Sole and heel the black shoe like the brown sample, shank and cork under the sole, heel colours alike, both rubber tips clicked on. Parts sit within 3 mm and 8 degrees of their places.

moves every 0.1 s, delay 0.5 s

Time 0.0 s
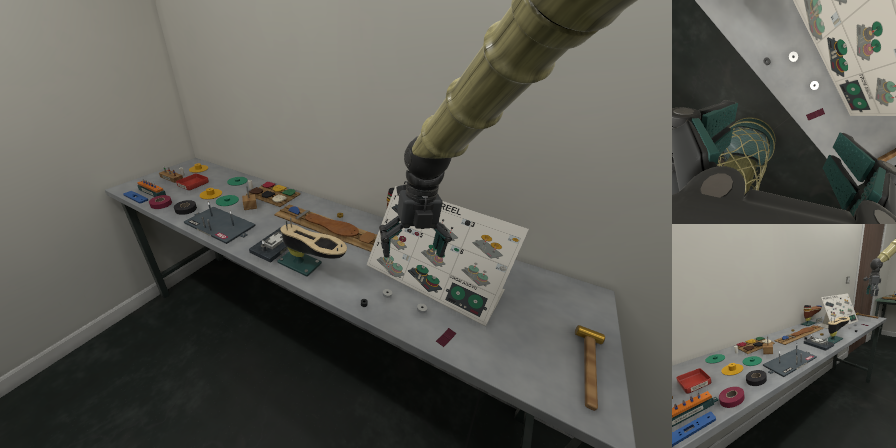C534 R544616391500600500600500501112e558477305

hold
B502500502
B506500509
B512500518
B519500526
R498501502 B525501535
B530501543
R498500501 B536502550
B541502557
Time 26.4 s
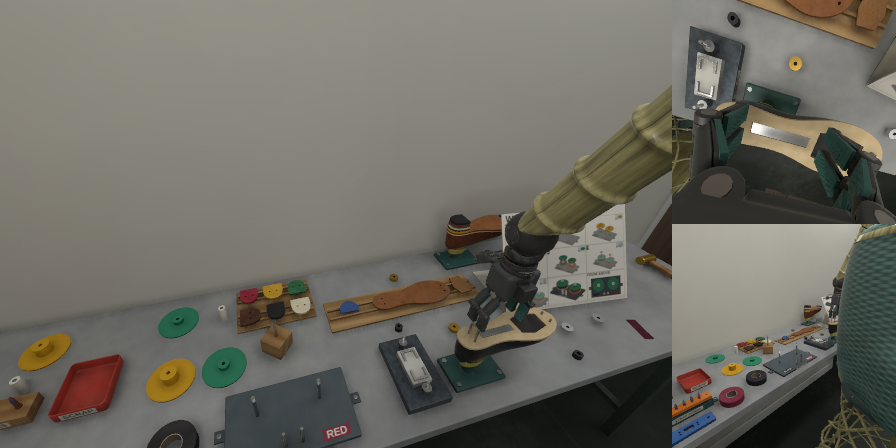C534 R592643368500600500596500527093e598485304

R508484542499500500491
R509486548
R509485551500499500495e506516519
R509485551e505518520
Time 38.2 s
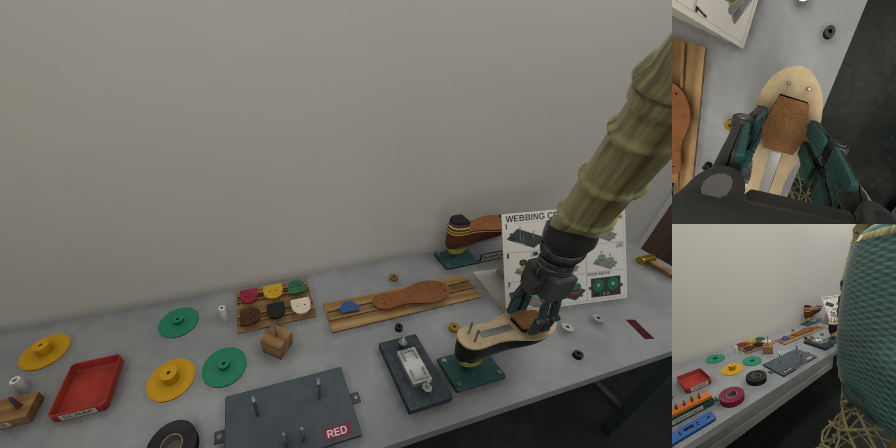C534 R612648370500600500527500404052e581488315

hold
hold
hold
hold
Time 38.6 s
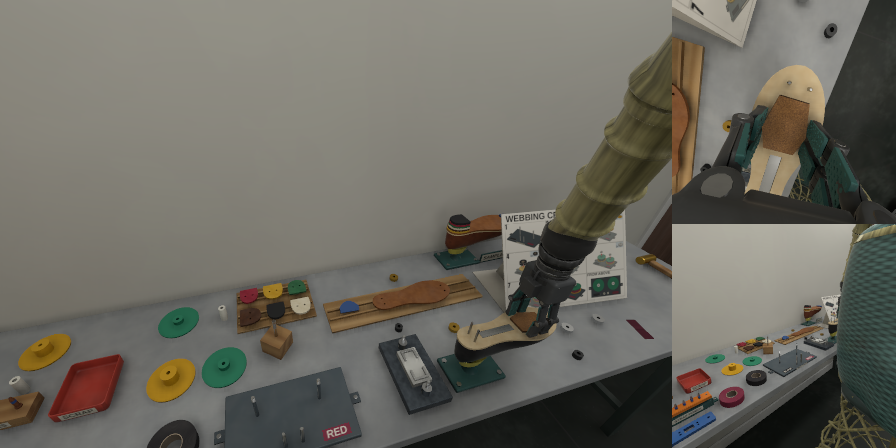C534 R612649370500600500527500404052e582489316

hold
R500500499500501500500
hold
hold
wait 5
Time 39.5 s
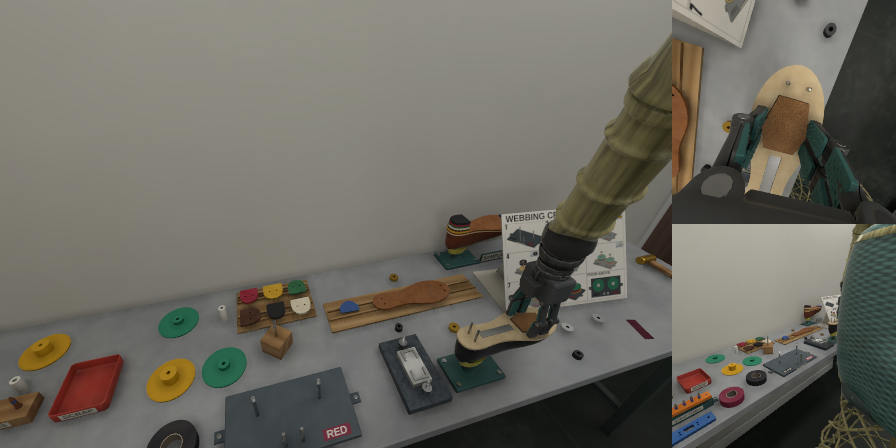C534 R612649370500600500526500403052e582489316

hold
hold
R499499501500499500500
hold
hold
R500500500
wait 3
R499499500500500500510
R500499500500500500508
R500500500
hold
hold
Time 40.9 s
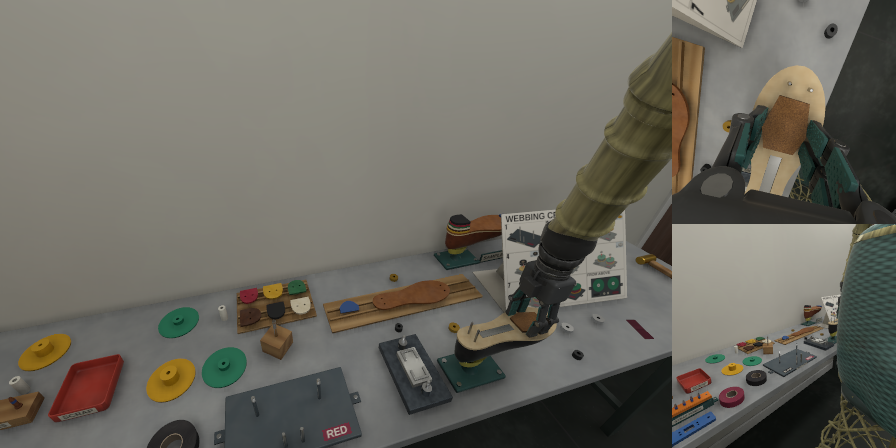C534 R612649370500600500527500404052e582489316

hold
R499497499
R500495499500500500490
R500494500
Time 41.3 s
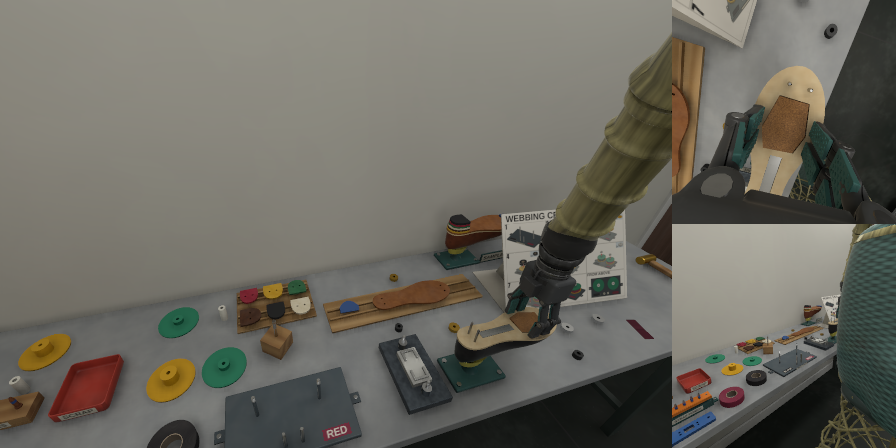C534 R612649370500600500527500404061e582489316

R501494500500500500479e502497496
R501495500e503497496
R502497500500500500478
R502499500
R502500501500500500485
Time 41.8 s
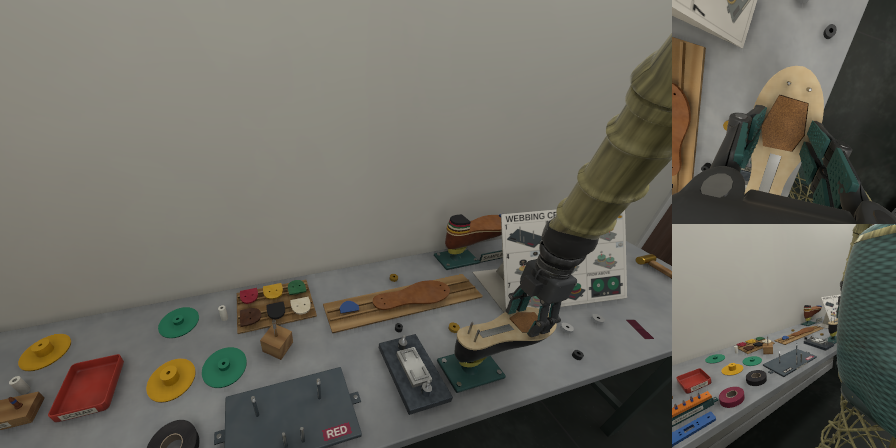C534 R612647370500600500527500404051e581488315

R502502501
R502504500
R501505500
R500505500
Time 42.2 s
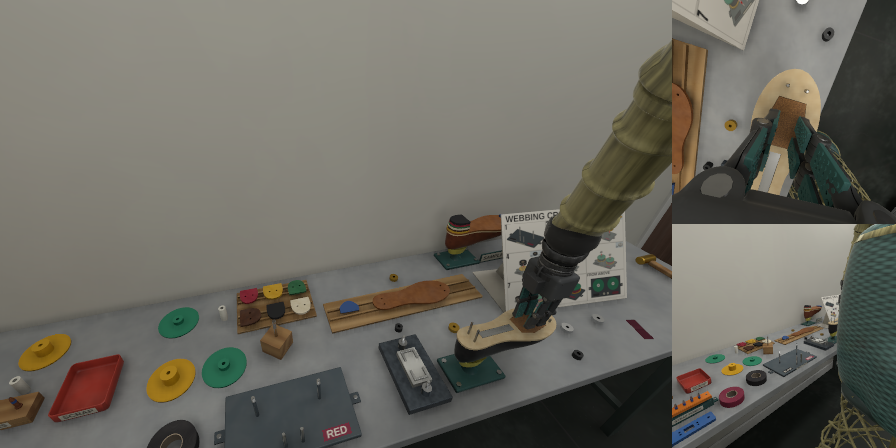C534 R613646370500600500527500404017e583487314

R499504500
R499503500500500500503
R500501499500500500503
R501500498
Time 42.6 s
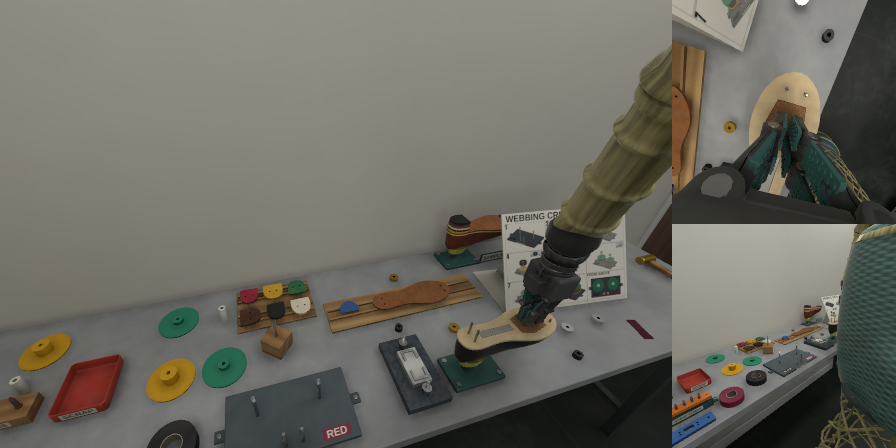C534 R614648370500600500527500404006e584489315

R500500498500498500500
R499500498
R500500499500501500500
R501500500500504500503
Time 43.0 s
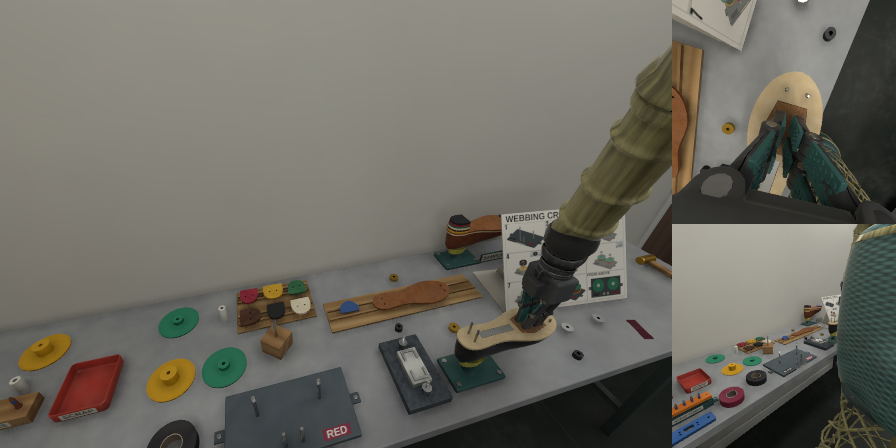C534 R614649370500600500527500404009e584489316

R500500500500502500503
R499500499500499500495
hold
hold
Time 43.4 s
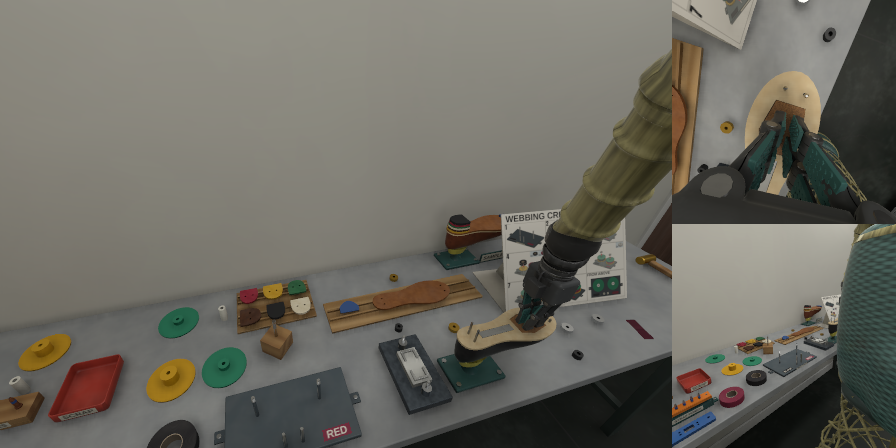C534 R614649370500600500528500404009e584489315

hold
hold
R500500500
hold
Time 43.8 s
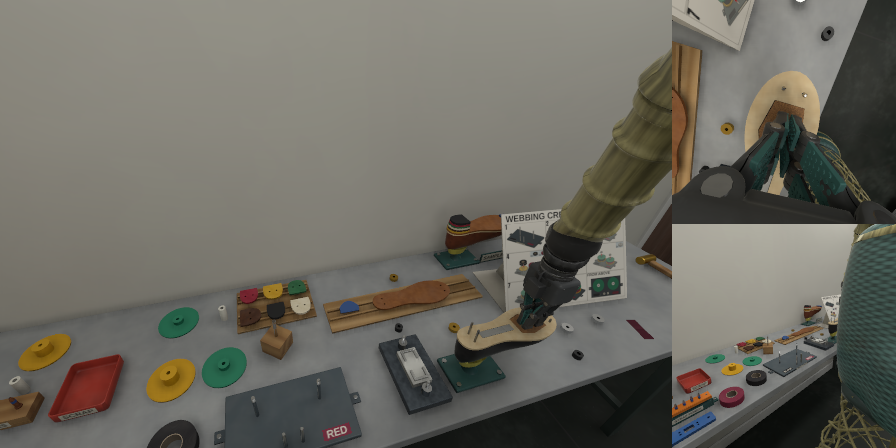C534 R614649370500600500527500404004e584489315

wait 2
R499498500
R500496500500500500509
R500494500
R499493500500500500526
R499493501
R499493501500500500525
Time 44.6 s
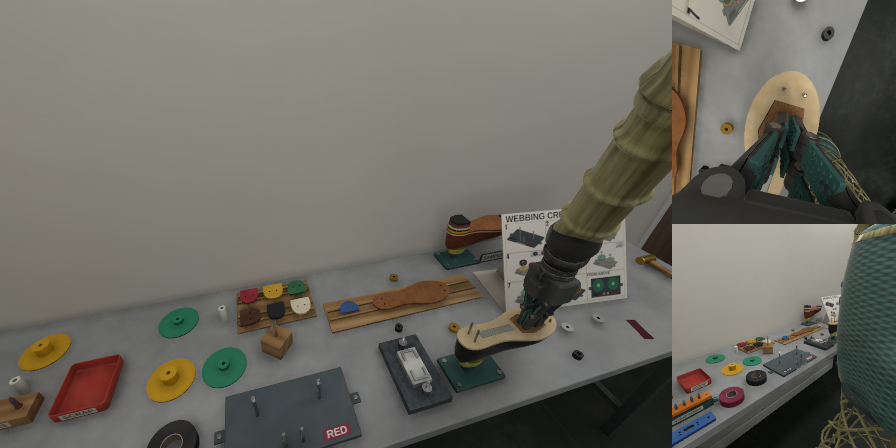C534 R614649370500600500527500404003e584489315

R500494501
R500496500500500500522
R500497501
R499497501500500500508
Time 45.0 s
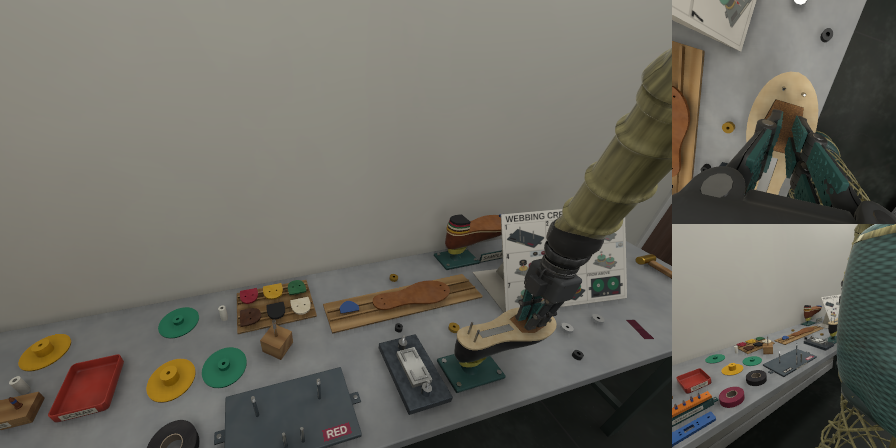C534 R614647370500600500527500404031e583488314

R499497501
hold
hold
R500499500
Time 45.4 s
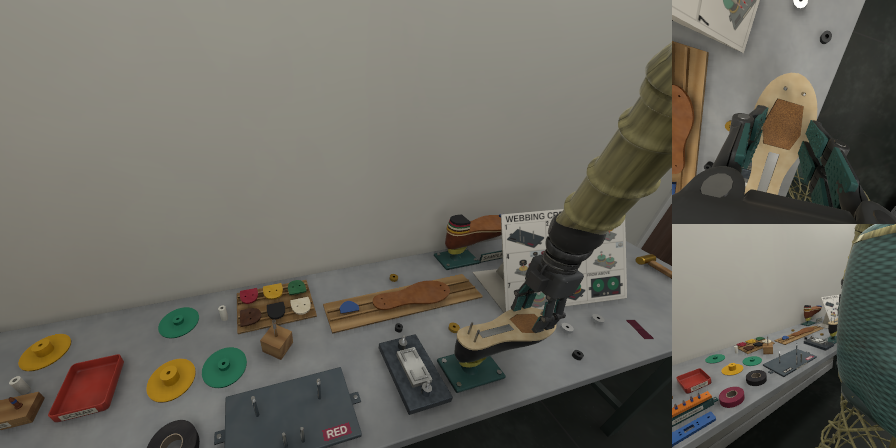C534 R614644370500600500527500404064e583487313

hold
hold
hold
R496499502
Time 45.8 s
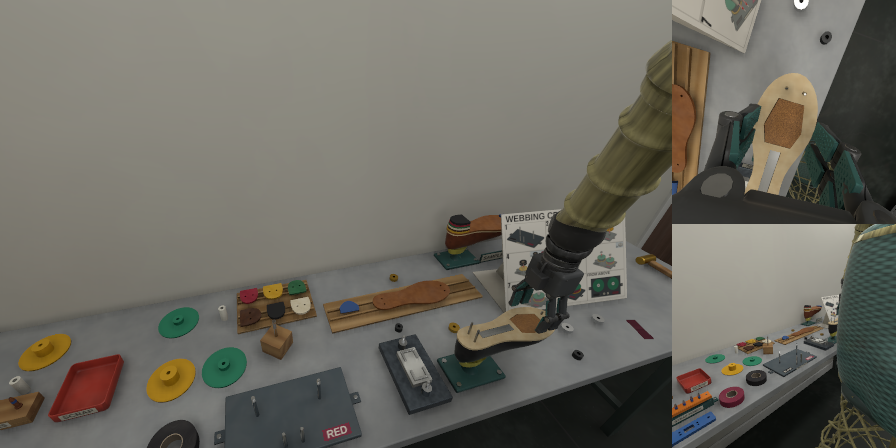C534 R614644370500600500527500404069e582486313

R492497505
R483497511
R474498518
R464501525
R458503530500500500503
R455506533
R455509532
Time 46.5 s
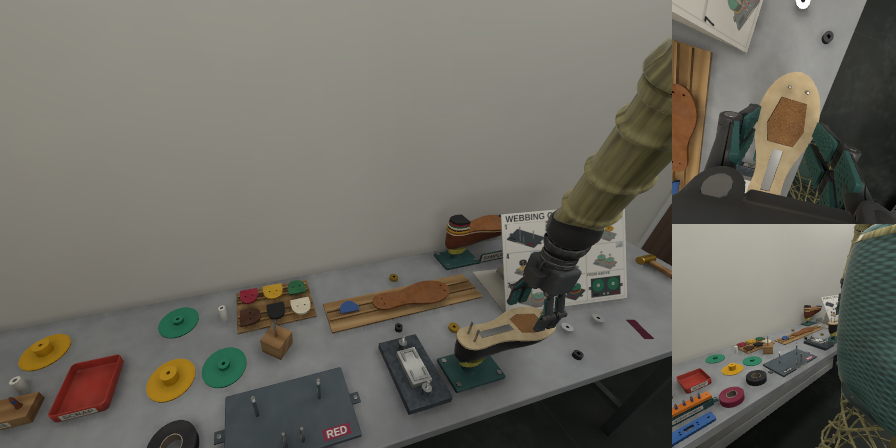C534 R612643372500600500527500404069e579486313

R456513531
R457517531
R457520531
R458521530
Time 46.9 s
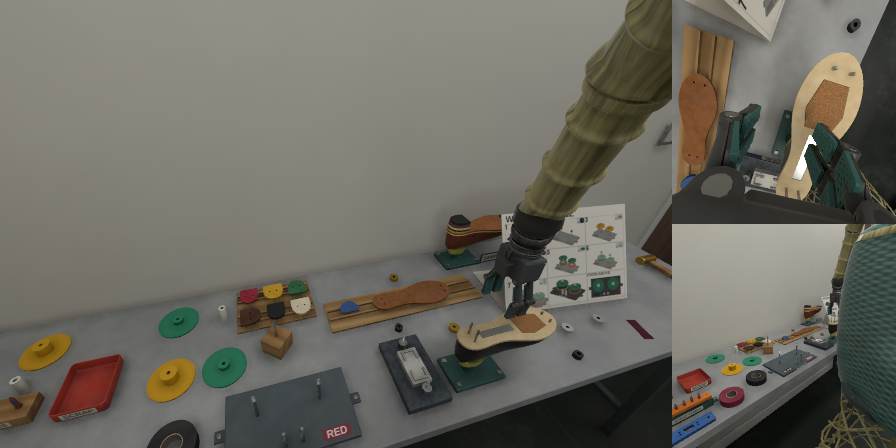C534 R596644383500600500527500404071e566490320

R459521529
R459520529
R463519527
R467517524
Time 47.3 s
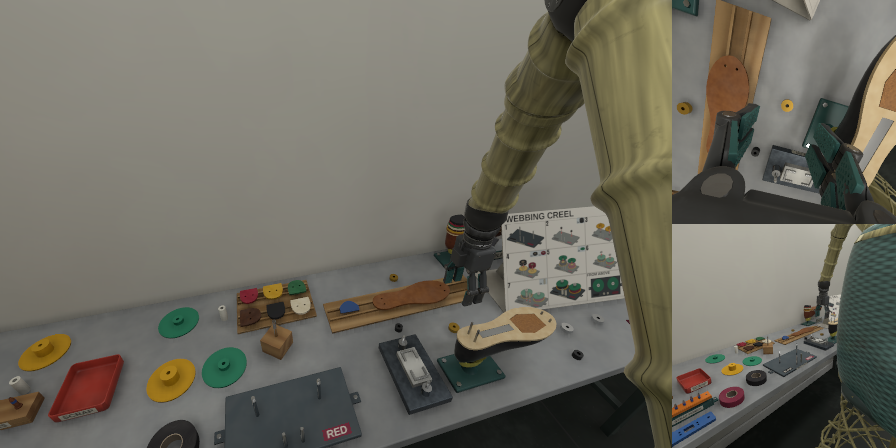C534 R577650397500600500527500404072e553499330

R474513518
R480509514
R488505509
R494503505
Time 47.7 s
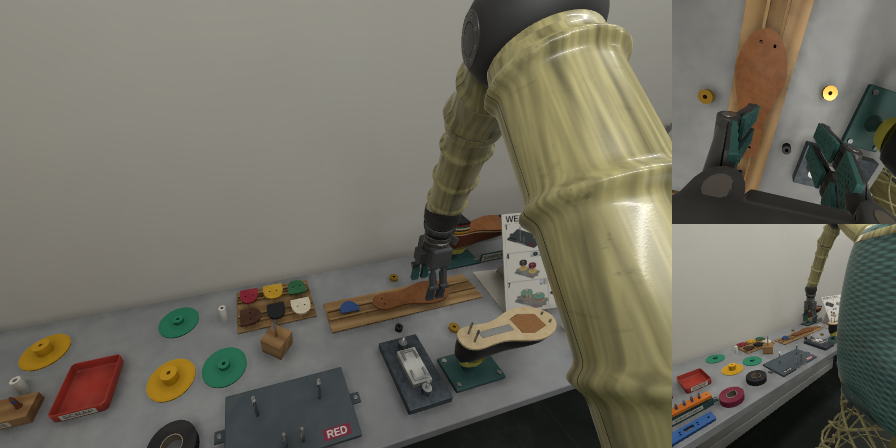C534 R559659410500600500527500404072e541510338

hold
hold
R500499500
hold
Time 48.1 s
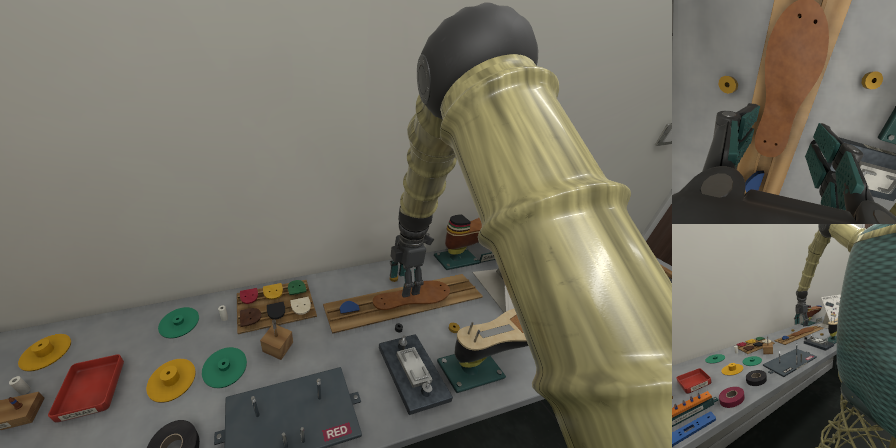C534 R548664418500600500527500404072e536516341

hold
hold
R500503499
R500507499
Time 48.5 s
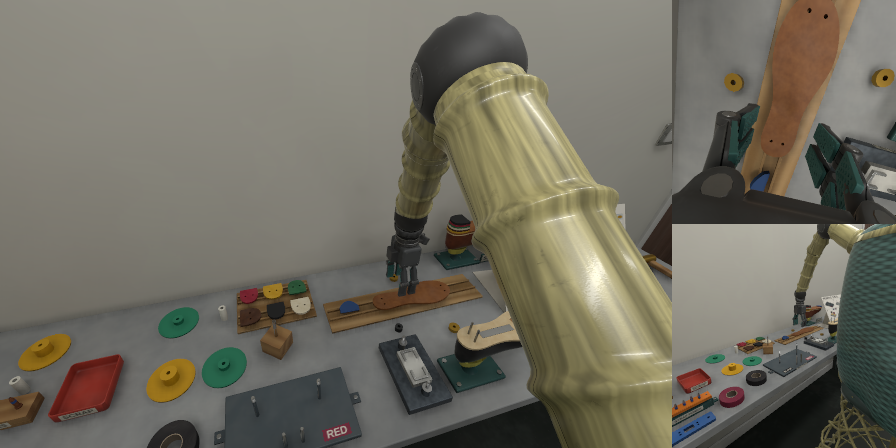C534 R548665419500600500527500404072e536517342

R500514499
R500519500
R500523499
R500523499
R500519499
R500514499500500499500
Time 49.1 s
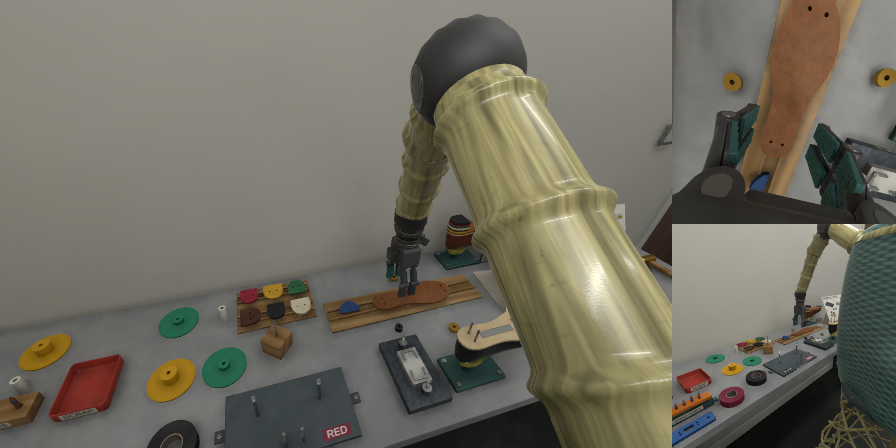C534 R548667418500600500527500404072e536519343

R500508499
R500504500
R500502500
hold
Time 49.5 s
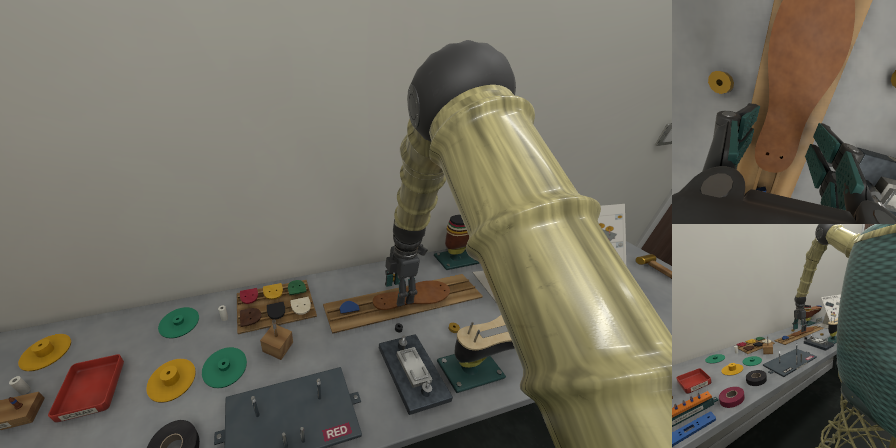C534 R548677418500600500527500404072e536525346

R500500500500500500479
hold
hold
hold
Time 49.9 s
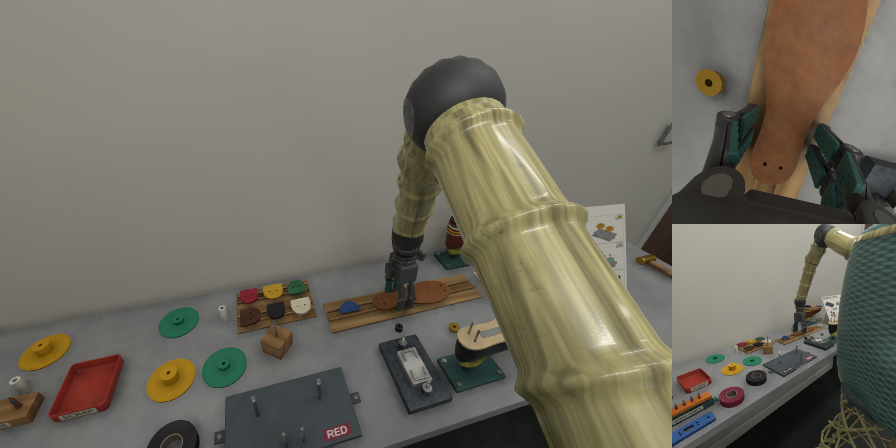C534 R548680418501600500527500404072e536527347

hold
R500498500
R500495500
R500491499
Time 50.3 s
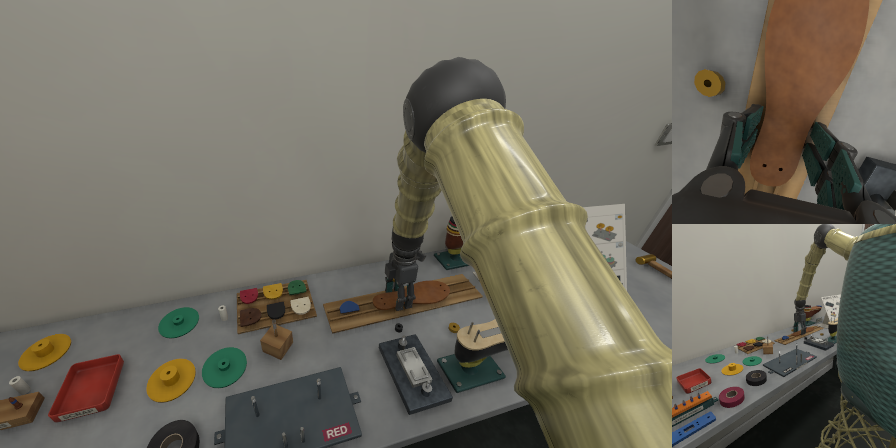C534 R548680418500600500527500404060e536527347

R500487499
R499484500
R499484500
R500488500
R500492500
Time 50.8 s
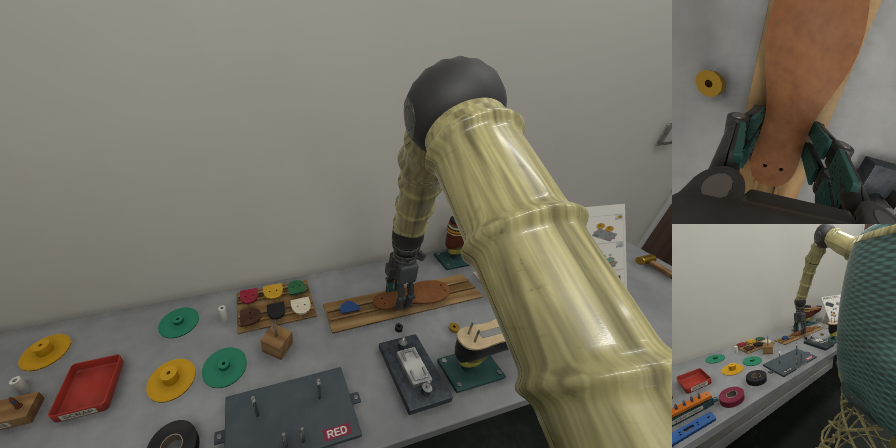C534 R548679418500600500527500404059e536526347

hold
hold
hold
R503496497
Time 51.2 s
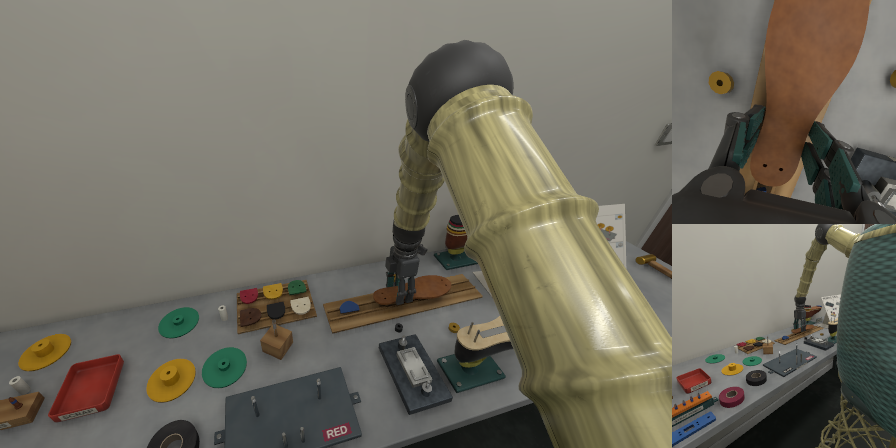C534 R548673418500600500527500404059e535522344

R507491494
R514483489
R520477483
R524471480e521470483
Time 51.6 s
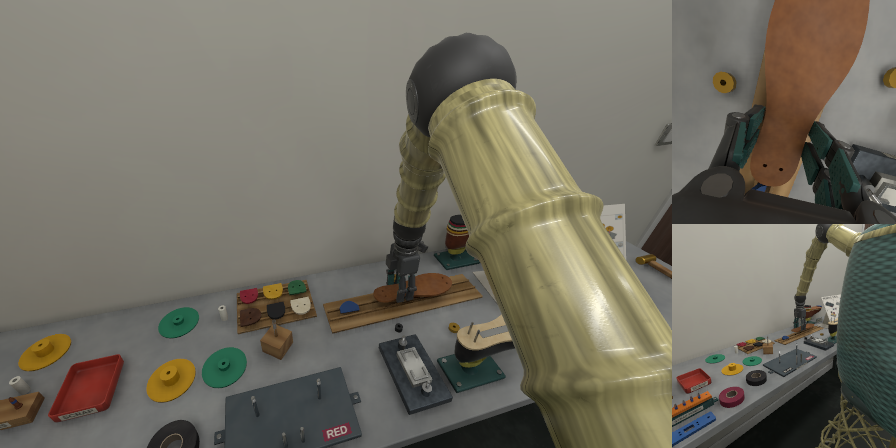C534 R548672418500600500527500404059e535521344

R527468477e522468480
R529466475e519468478
R528467475e516470477
R528467476e515472476
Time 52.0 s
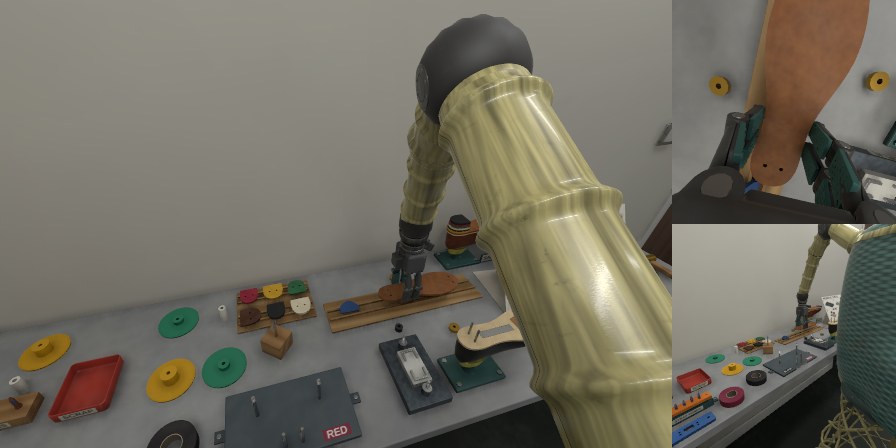C534 R554666413500600500527500404059e539514340

R527468477e514473476
R526470479e513476477
R522474482e510480480
R517480486e507485484
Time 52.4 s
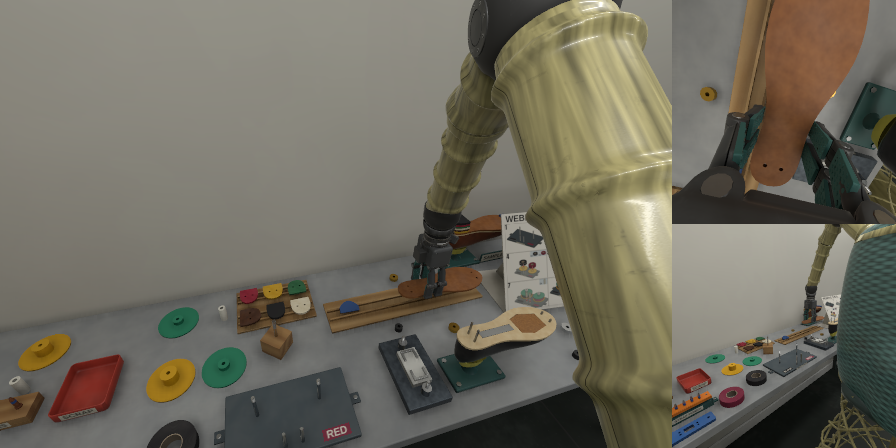C534 R566652403500600501527501404059e548500331

R512485489e505489488
R508490493e502493492
R504494496500501500500e500497496
Re499499498
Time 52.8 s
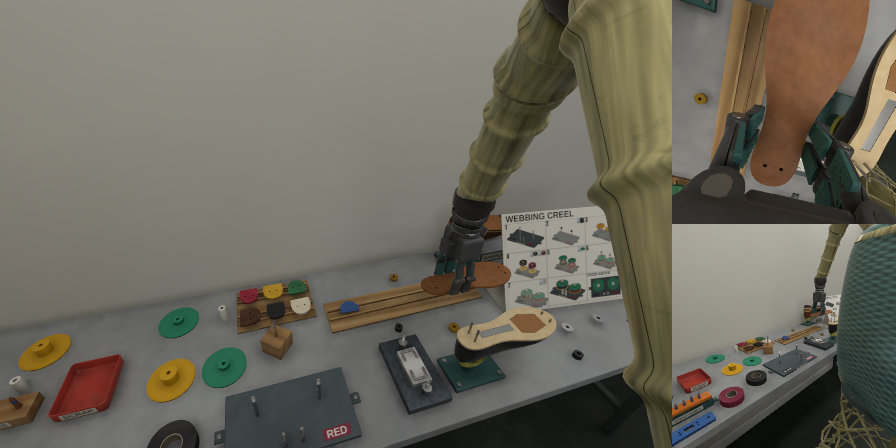C534 R577639394500600500527500404059e554489321

R500499500
hold
hold
hold
